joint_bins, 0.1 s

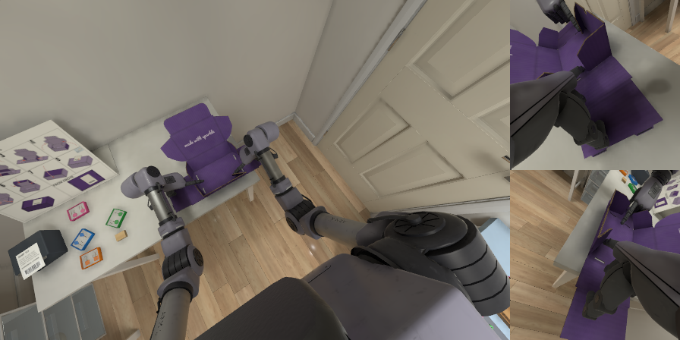R joints 14 -8 93 18 -102 -76, 458 -168 820, -3 -20 -98, 14 97 -21, 60, tips 16 17 109, 31 145 95, 5 40 64, -11 38 59, -27 36 54. L joints 26 -3 71 25 -95 -85, 521 188 795, -1 17 -98, -3 98 17, 62, tips 18 -17 107, 31 -150 88, 5 -40 64, -11 -37 58, -27 -36 54. Torso joints 578. Base. Camera 205 -26 1583, 27 -16 -95, -52 -86 0

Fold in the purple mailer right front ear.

128 130 128 130 128 130 159 128 128 128 128 128 128 128 128 128 128 128 128 128 128 128 128 128 128 128 128 128 125 128 128 128 128 128 128 128 128 128 128 128 128 128 128 128 128 128 128 128
